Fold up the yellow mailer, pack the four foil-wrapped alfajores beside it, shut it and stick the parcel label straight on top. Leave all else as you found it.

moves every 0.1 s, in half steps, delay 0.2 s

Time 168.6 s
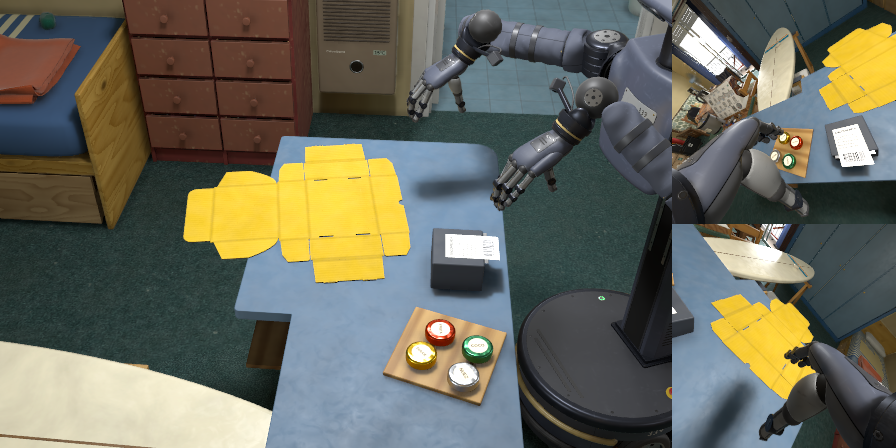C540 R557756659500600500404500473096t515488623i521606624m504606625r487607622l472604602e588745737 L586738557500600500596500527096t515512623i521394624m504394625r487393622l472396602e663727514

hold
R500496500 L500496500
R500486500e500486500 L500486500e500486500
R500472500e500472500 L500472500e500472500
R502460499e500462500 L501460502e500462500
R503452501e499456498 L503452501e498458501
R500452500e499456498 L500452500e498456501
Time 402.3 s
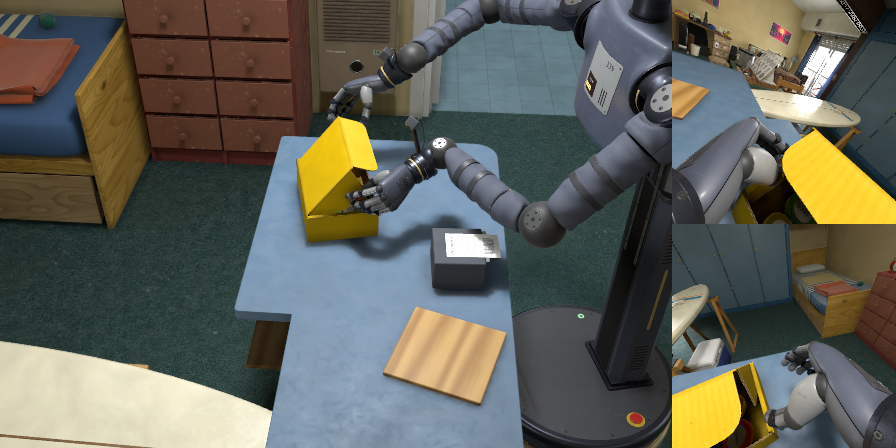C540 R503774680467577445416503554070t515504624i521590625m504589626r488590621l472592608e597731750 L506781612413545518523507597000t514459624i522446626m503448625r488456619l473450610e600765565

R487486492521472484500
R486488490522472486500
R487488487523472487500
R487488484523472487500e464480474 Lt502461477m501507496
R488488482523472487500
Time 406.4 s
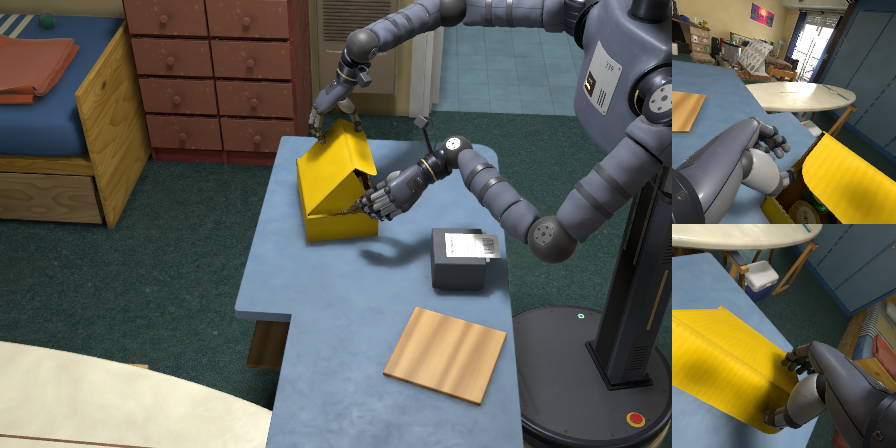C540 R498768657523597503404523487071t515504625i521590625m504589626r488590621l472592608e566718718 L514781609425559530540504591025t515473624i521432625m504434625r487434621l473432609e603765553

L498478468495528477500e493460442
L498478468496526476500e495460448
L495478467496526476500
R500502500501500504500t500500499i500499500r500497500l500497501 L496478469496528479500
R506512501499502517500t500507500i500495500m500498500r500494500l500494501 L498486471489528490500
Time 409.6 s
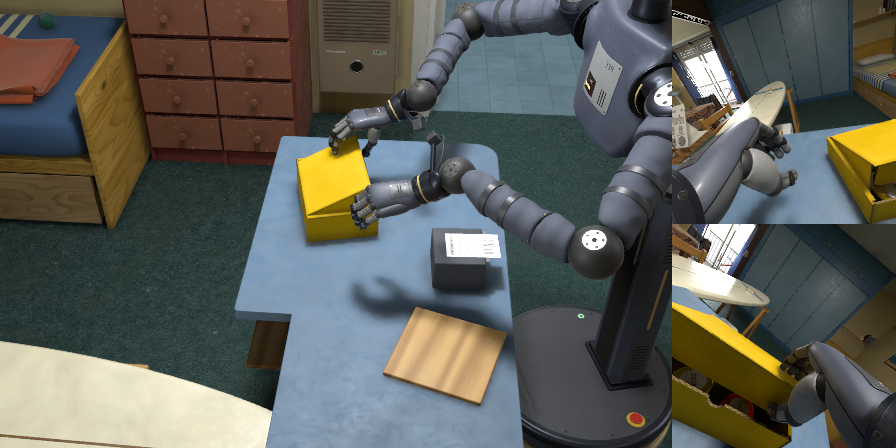C540 R504783658458590494410457488052t515513625i521580625m504580625r488577622l473577609e583736735 L513771583461586533591531526024t515473625i521434625m504434625r487433622l473431609e610740514

R509514499499500503500t500501500 L598506493495508525500
R508510497501500494500t501500500i500501500m500501500r500501500l500501500 L604504494496510527500e590514458
R506508498503500486500t500499500i500502500m500502500r500502500l500503500 L604506494496510527500e590506463
R505508497502500482500m500501500l500502500 L602508496495510525500
R504508499502500482500t501500500i500501500m500501500r500502500l500503500 L601508494495510525500
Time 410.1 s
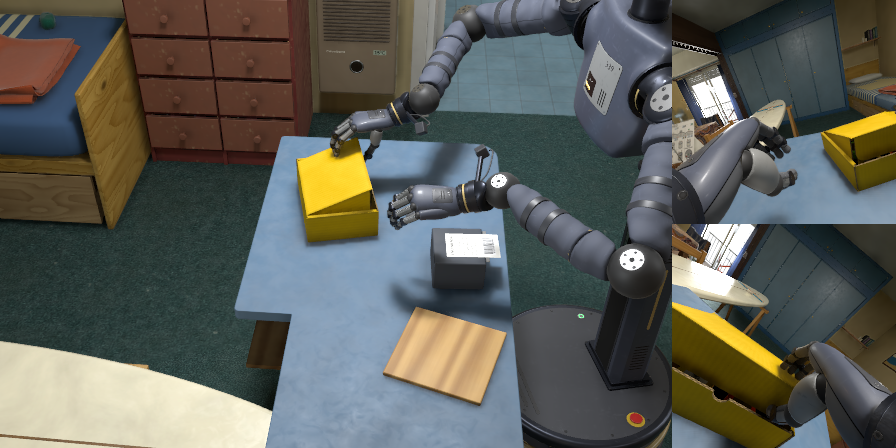C540 R505785658457590495410457488058t514510625i521582625m503583625r488579622l473578609e583737735 L534771582447578533585550518024t515473625i521434625m504434625r487433622l473431609e626744507

R504508499502500482500t501500500i500501500m500501500r500502500l500503500 L599506495496510527500
R504508499502500482500r500502500l500503500 L599506495496510527500e584484479
R506512498502500482500t500497500i501502500m501501500r500505500l500505500 L599506495495510525500e575472480
R507518500501500483500i501502500m501501500r500507500l500505500 L598508493493510526500e568468484
R509520499500500486500t500497500i501503500m501501501r500506500l500507499 L599508495494510528500e556466487
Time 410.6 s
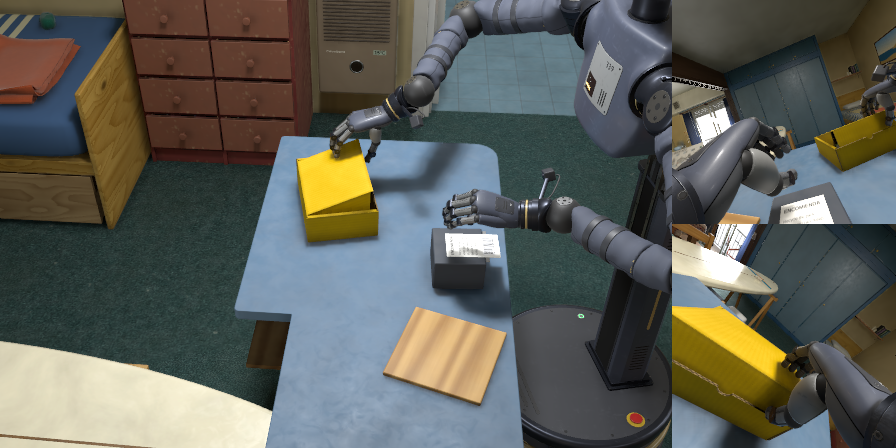C540 R507785658471596497405471488064t515508625i520587625m503588625r487583622l473582610e581734734 L562772581433565535571570508024t515473625i521434625m504434625r487433622l473431609e651743500

R509520499502498489500t500498500i501503500m501501501l500506499 L597510494496510527500
R507522500502498492500t500497500i501503500m501501501r500502500l500505499 L594514494496508524500
R507524500500500493500i500502500 L577536493498506518500
R506524498500500493500t500497499m502501500r500503500l500502499 L554560496498504511500
R504524499r500502500 L523578499499502506500
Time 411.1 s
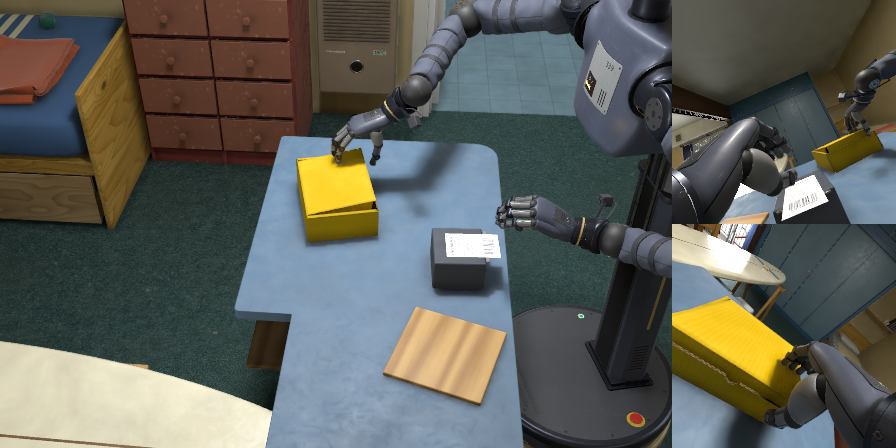C540 R509789658479598497403479487073t515504625i522591625m504593625r487590622l473592608e580733733 L588774580422550538553584499024t515473625i521434625m504434625r487433622l473431609e666734496

R504524499501500494500t500499500 L496586501499502503500
R504520499m501498501 L488564500
R503516498501498494500 L493528500
R502508499m501495501l499503499
Rm501495501
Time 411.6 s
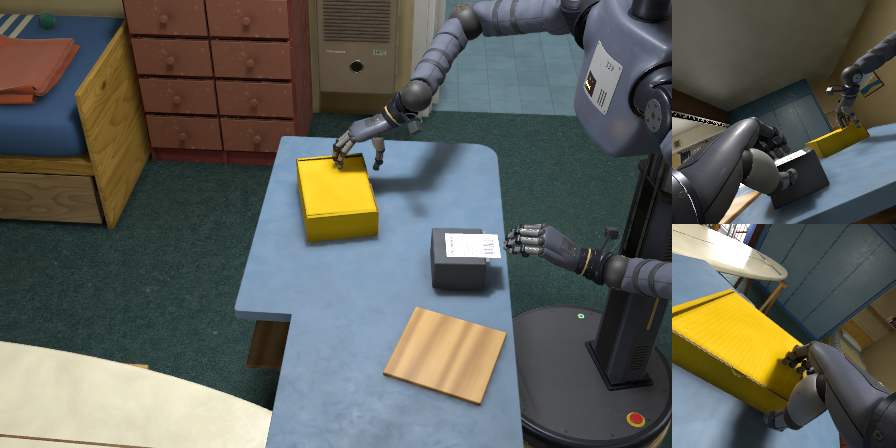C540 R510792658481598498403481488077t515502624i521592625m504596625r487592622l473591608e581735733 L592791580420546539549587498024t515473625i521434625m504434625r487433622l473431609e667744501

R502508499499500496500 L499500498
Rm500494501
Rm500493501 L493500500t500498500r500502500l500502500
Rm500492501 L475498502t500493499i500503500m500501500
L459498503t500499500i501500500m499500500
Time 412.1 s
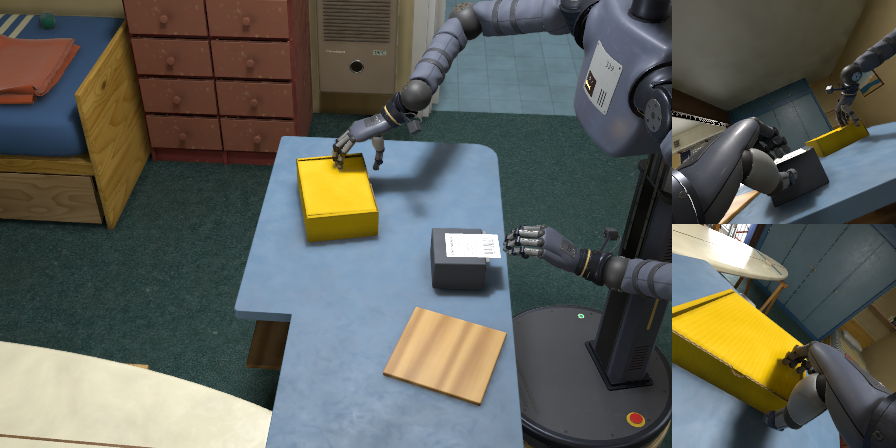C540 R510792658481598498403481488077t515502625i521592625m504596625r487592622l473594608e581735733 L592792580421547539550587498024t515473625i521434625m504434625r487433622l473431609e667744501

Rm501491500 L454498503t500492498i500504499m500502499
L461496502t500502500i500501500m500501500
Rm501491500 L478498500
hold
Rm500491500
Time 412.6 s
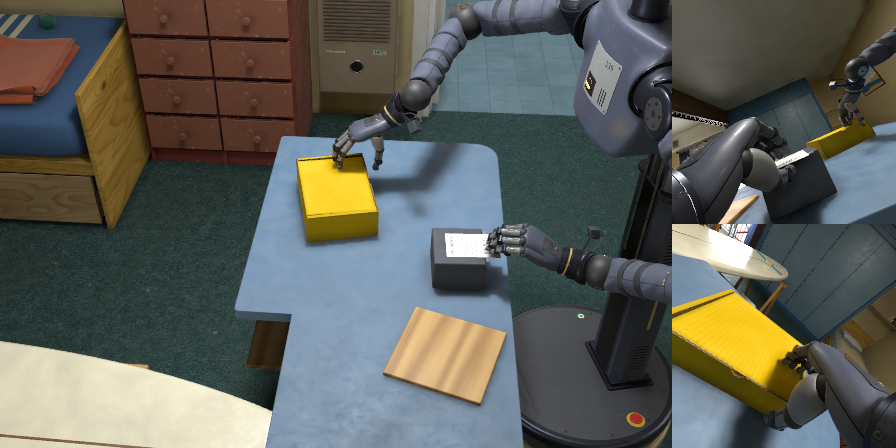C540 R510792658481598498403481487076t515502625i521592625m504594625r487592622l473594608e581735733 L582791580421547539550587498017t515468624i521436625m504435625r487435622l473433609e664747502

Lt500497500i500504500m500505500r500505500l500504500
hold
Rm500491501 Lt500496500i500505500m500505500r500506500l500504500
Lt500497500i500505500m500505500r500506500l500504500
Lt500497500i500505500m500505500r500506500l500504500
L498500501t500497500i500505500m500505500r500506500l500504500
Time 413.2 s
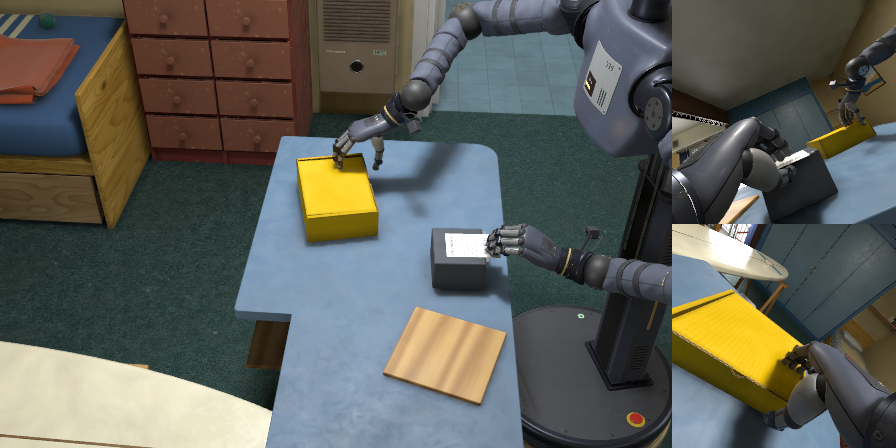C540 R510792658481598498403481487076t515502625i521592625m504593625r487592622l473594608e580735733 L582791580421547539550587498013t515468624i521440625m504440625r487440622l473437609e664747502

Lt500497500i500505500m500505500r500503500l500504500
Lt500496500i500505500m500505500r500501499l500504500
Lt500495500m500502500l500505500
Rm501491500 L498502501t500495499i500502499m500502499r500503499l500507500
Lt501488496i499505498m500504498r501502499l500506500
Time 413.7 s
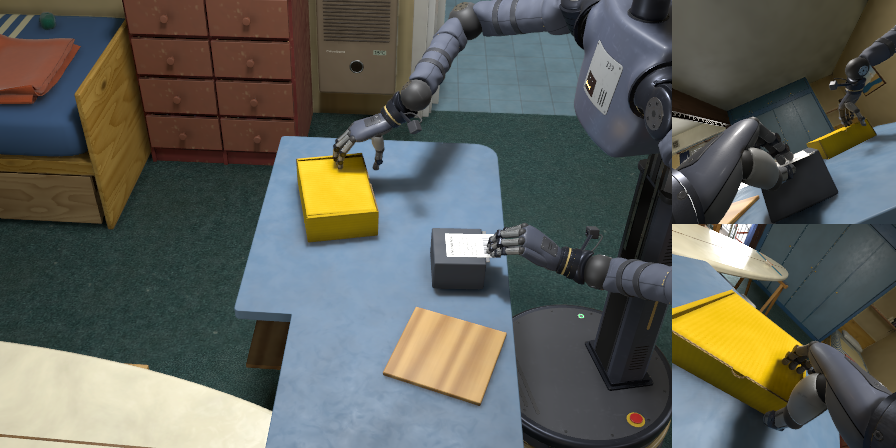C540 R510792658481598498403481487075t515502625i521592625m504593626r487592622l473594608e580735733 L582791580420547539550587498004t515465625i521447626m504446626r487445623l472443609e664747502

Lt502482493i499508496m500507496r501504499
Lt502482493i499509496
Lt502483493i499511496m501509496r500504498l500501500
Rm500492499 Lr500504498
Lt502484494
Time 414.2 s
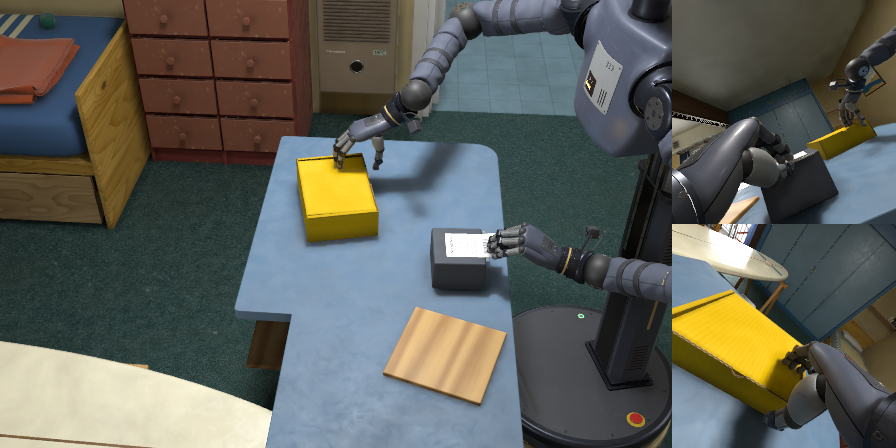C540 R510792658481598498403481487075t515502625i521592625m505592626r487592622l473594608e581735733 L582791580420546539549587498000t515461624i520449625m504446626r488445622l472450609e664747502

hold
R501502502t500505500i500493500m500491500r500495500l500495502 L500498500
R500478507499498496500t500511500i500487500m500487501r500489500l500488502e497478509 L507476500
R494458513501494497500t500511500i500487500m500488501r500489500l500488501 L514450500
R489456512501488497500t500510500i500488500m500488500r500488500l500489500 L525426498
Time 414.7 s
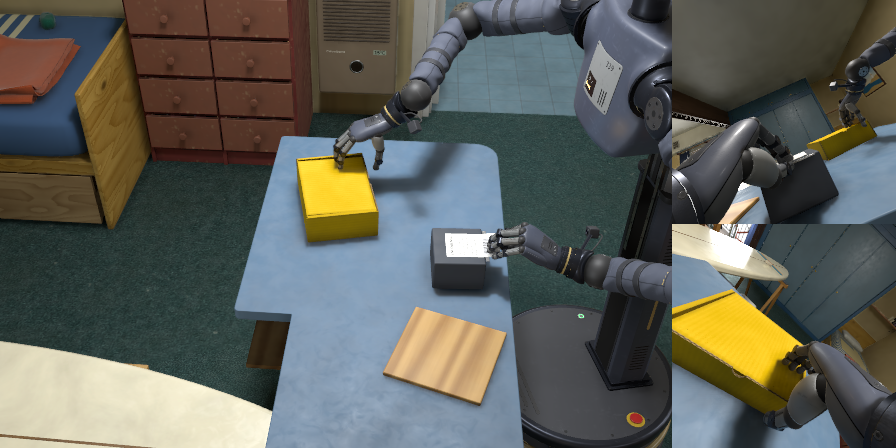C540 R510792658482598498403481487072t515503625i521591625m504588625r487591622l473593608e581735733 L582790580420546539549587498000t515461624i520450625m505447626r487446621l472451609e664747502

R488470508502484496500t500510500i500488500m500488500r500488500l500491499 L529412498t501489496i500509496m499504498r500500501
R483482506502480496500t500509500i500489500m500495500r500488500l500489500 L523410502t501491497r500499501
R477490505502478496500t500510500i500495500m500495500r500494500l500495500 L503420512500498500500
R477494505502476496500t500500499m500499500r500495500l500496500 L467450531503496501500t501491497r500501500
R478494503503474498500t501512497i500493498m500494498 L437478546503496501500e467570526
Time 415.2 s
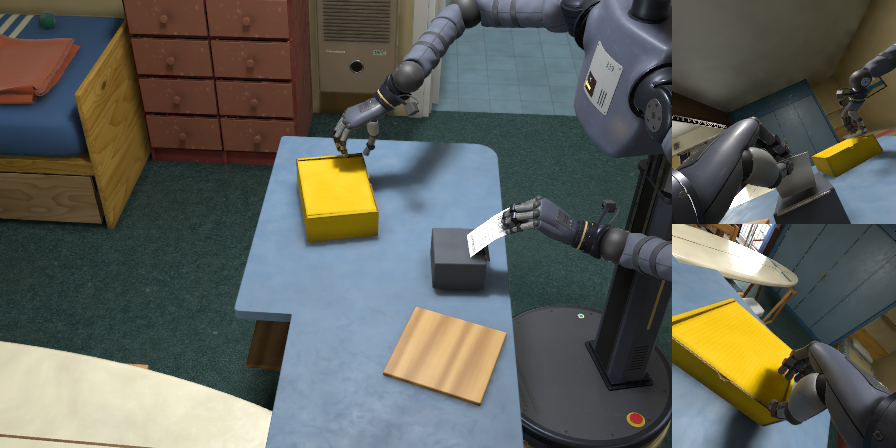C540 R507783660485599497404485475036t515519625i521570625m504569625r487572622l473574609e580728736 L588771580421547539550587497000t515460623i520449625m504449625r487449621l472451609e666733496

R478494503503476498500t500504500i500498500m499499500 L419492555503494501500m501503498e451596542
R479496501502476496500t501513498i500494499m500497499 L411500561503494501500t501488496i500510496m501504498r500501500e441602555
R478498503502474496500t500496501i500503501m500501501 L409502562503494501500t501486495i500511495e433596565
R478496503502474496500t500498501i500502501 L409502562503494501500t501485494m500505498r500502499e428584569
R479496504502474496500i500503501 L409500562503494501500e424572574
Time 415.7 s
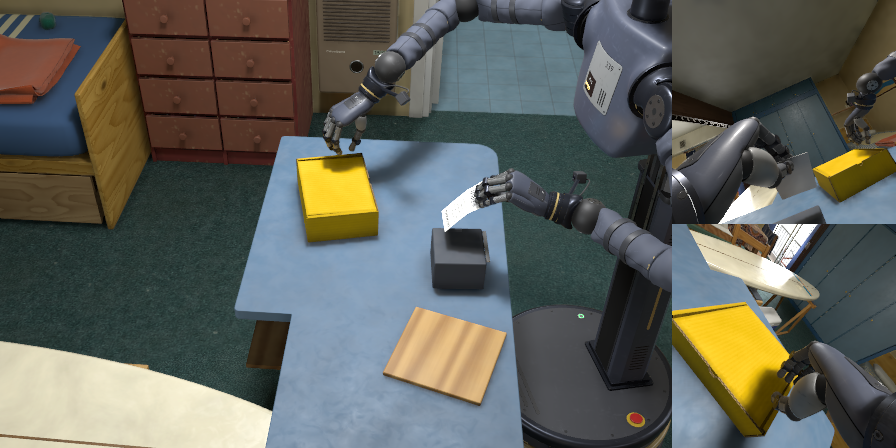C540 R501782661489599497412489453021t515529624i521565625m504566625r487567622l473570609e578723736 L571764592419546536550587502000t515460623i520449625m504449625r487450621l472451609e657751504

R478496503502474496500 L409500562503492501500i500513495m501506497e422560577
R478494503503474498500 L409502562504492499500m501506497e421548580
R478496503503474498500 L407502563503494498500e423536584
R478496503502474496500 L407502563502494499500e426526584
R478496503502476496500 L409502562503494501500e429518585
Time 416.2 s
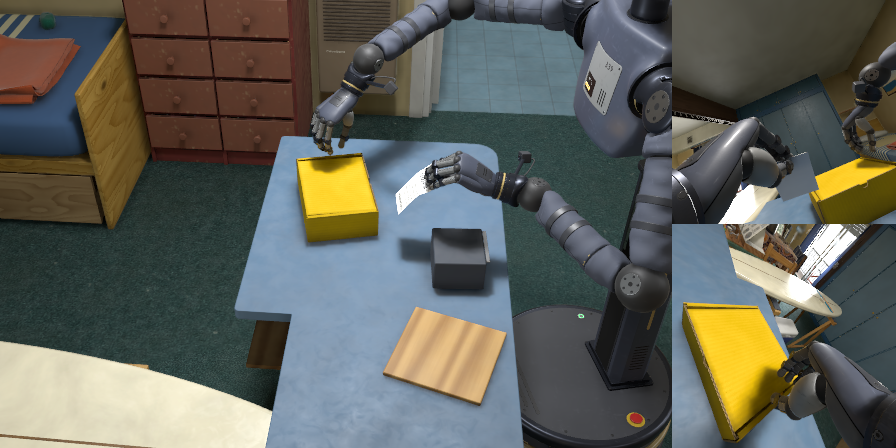C540 R495781662493600497426493433024t515527625i521567626m504566625r487567622l473570609e575720732 L546764609417545532549587508000t515459623i521450625m504448625r487451620l472451609e636769524

R479498501502474496500 L409502562503492501500e430510586
R479498501503474498500 L409502562503492501500e433502587
R478496503503474498500 L409502562503494501500e436496589
R478496503502474496500 L409502562503494501500e439488590
R479494501502474496500 L409502562504492499500e440480594
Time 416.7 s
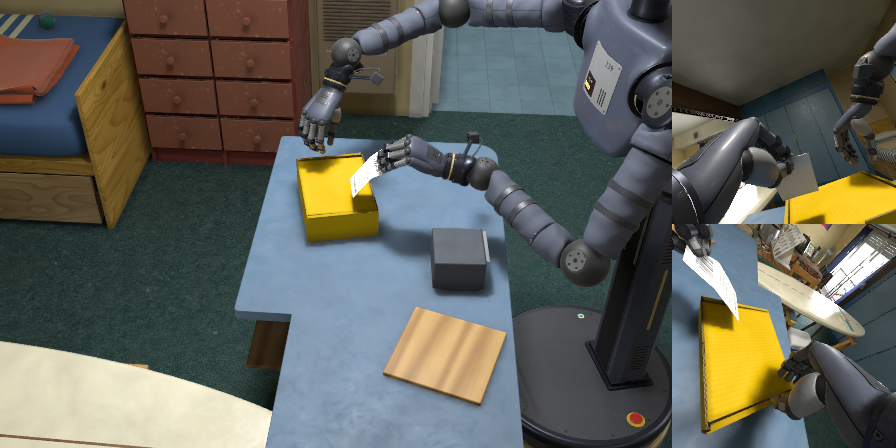C540 R489780663497600498444497417024t515527625i521567626m504566625r487567622l473570609e570722724 L521764626415544529549586513000t515460623i522450625m504448625r487451620l472451609e617773547

R481496500503478498500 L421502554
R490498499502488499500 L455500529500496500500
hold
L502500499t501489496i498510495m500505497r500500501
Lt501491497i498509496m500504498r500499501
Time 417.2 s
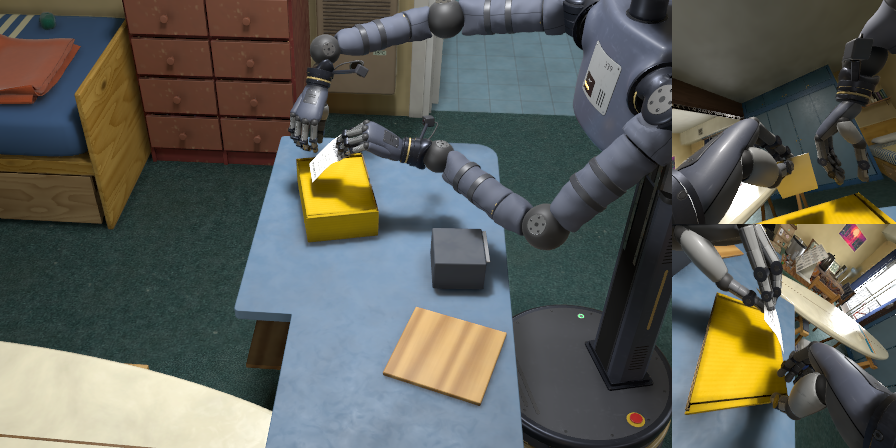C540 R484779663500600500462500408024t515527625i521567626m504566625r487567622l473570609e565722712 L500764640414543525548586517000t515460623i522450625m504448625r487451620l472451609e603768567

Li499509496
Lr500501500
R501500502
L502500499
R503498501
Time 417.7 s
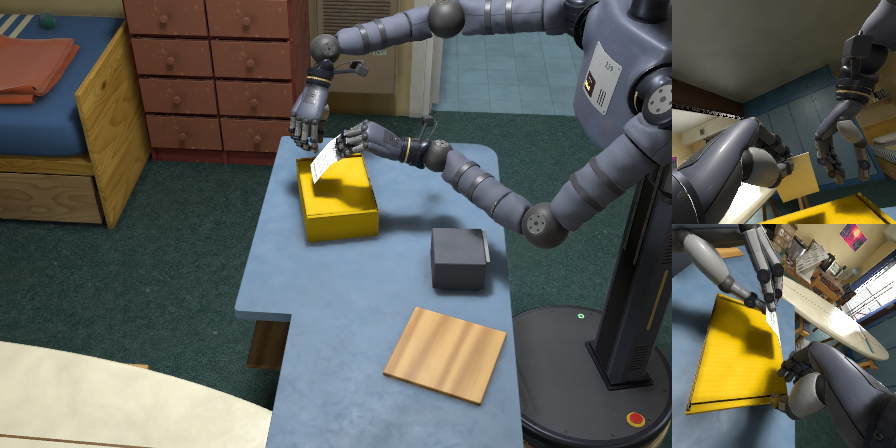C540 R484779663500600500462500408024t515527625i521567626m504566625r487567622l473570609e565722712 L500764640413543525548586517000t515460624i521450625m504449625r487451621l472451609e603768568

hold
hold
hold
Le486486490
Le468466476
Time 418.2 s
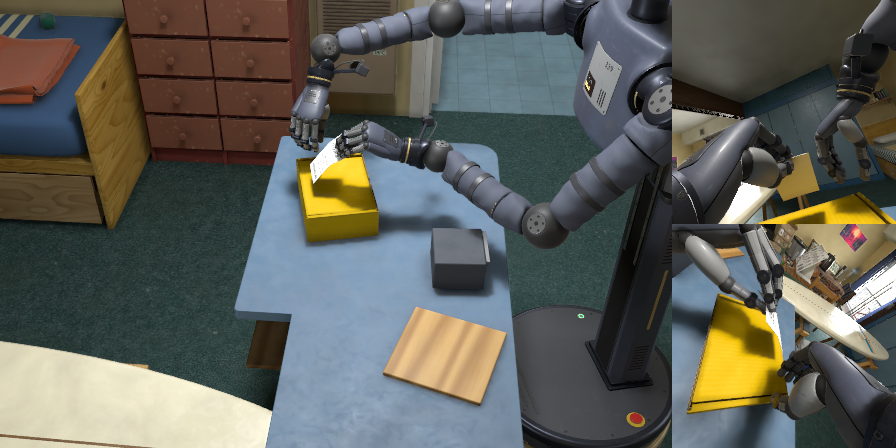C540 R485779663500600500462500408024t515527625i521567626m504566625r487567622l473570609e565722712 L500764640413543525548586517000t515460624i522450625m504448625r487452621l472451609e603768568

Le458454472
Le458450475
Le458448480
Le460446486
Le462444489
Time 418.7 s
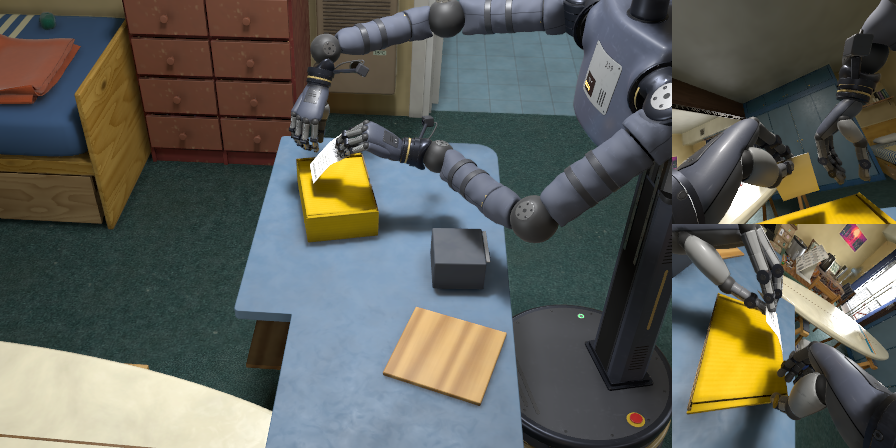C540 R485779663500600500462500408024t515527625i521567626m504566625r487567622l473570609e565722712 L500764639413543525548586517000t515460624i522450625m504449625r487452621l472451609e595760563

Le463440495
Le465440501
Lt500489496i498511495m501505498r501501500e468440506
Lt500491497i498510496m501504498e474448507
Li499510496
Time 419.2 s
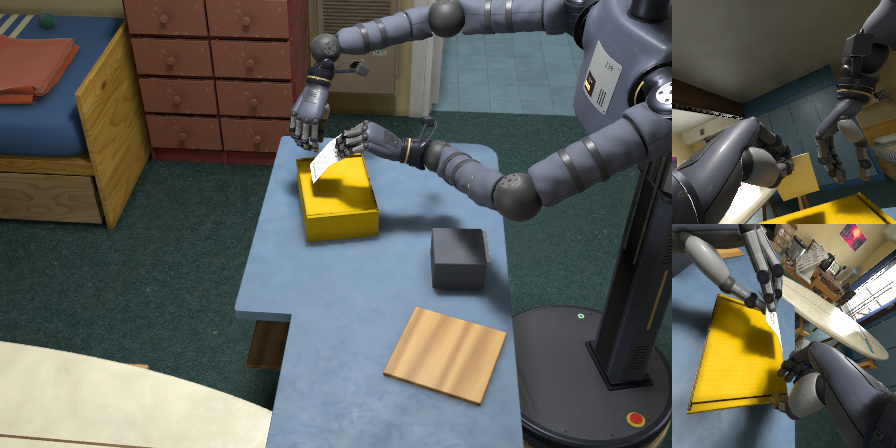C540 R485779663500600500462500408024t515527625i521567626m504566625r487567622l473570609e565722712 L500764639413543525548586517000t515460624i521450625m504448625r487452621l472451609e585744560

Lm500504498
hold
L500500500
hold
R499502496 L498510501
R502504484 L498532501500498500500e504512517
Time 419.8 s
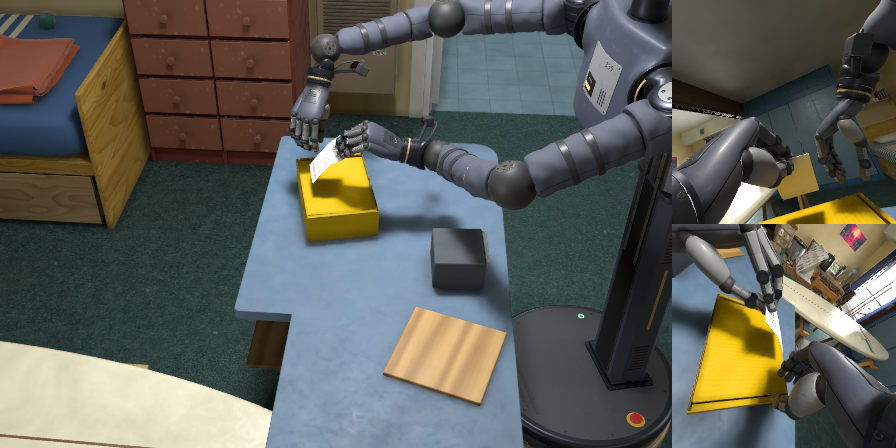C540 R485779663500600500462500408024t515527625i521567626m504566625r487567622l473570609e565722712 L500764639413543525548586517000t515461624i521450625m504449626r488453621l472451609e582738561

R505506475 L497546499502496499500
R506508472 L500542500
R505508475 L508534502501500497500
R505506475 L516528502499500496500
R505506475 L520528501499500496500
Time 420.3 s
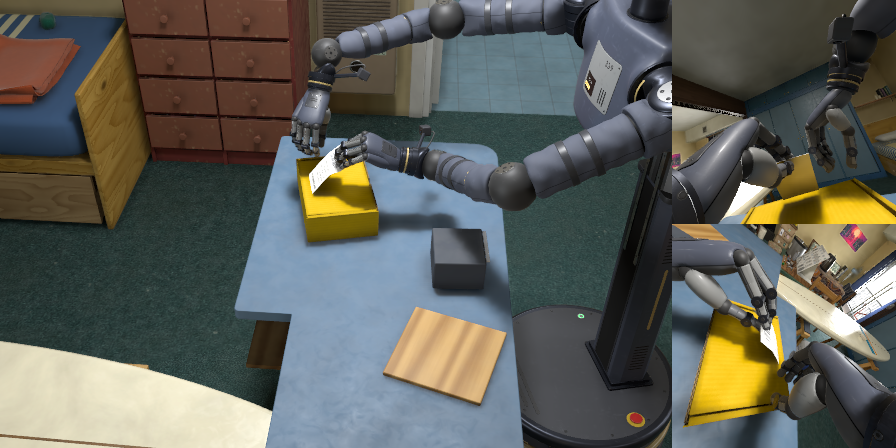C540 R485780659500600500462500408024t515527625i521567626m504566625r487567622l473570609e564723711 L500772639413544524548586519000t515461624i521450625m504449626r488453621l472451609e583742565

R504508473 L520528501499500496500
R504508473 L518530502501500494500e504510502
R504506473 L516530502500500493500
R505506475 L511530502500500493500
R505506475 L510530501502500492500
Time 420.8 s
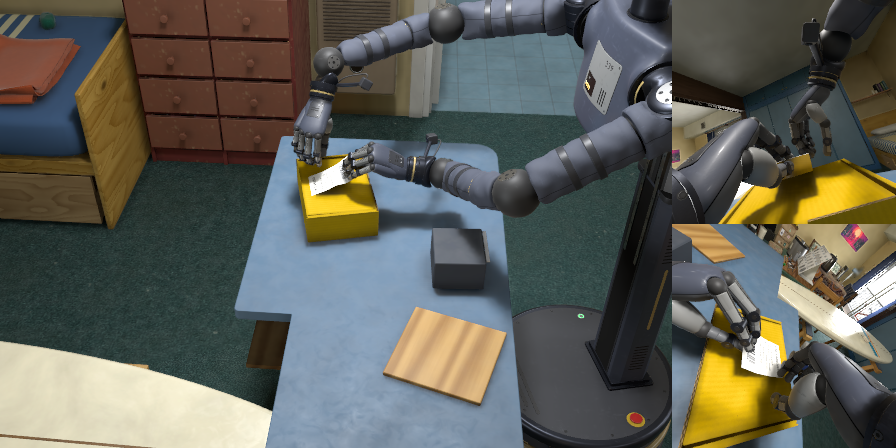C540 R487782652500600500462500408024t515527625i521567626m504566625r487567622l473570609e564724708 L505780640415547524552583519000t515461624i521450625m504449626r488453621l472451609e585746565

R507512467 L510524501503500493500
R509522449e495502474 L504514499
R509528449 L502506499499500498500t501488496r500504498
R504526469 Lt502485495i498510496
R502526492 L500502500t502483494i498511495m500506497r501505497
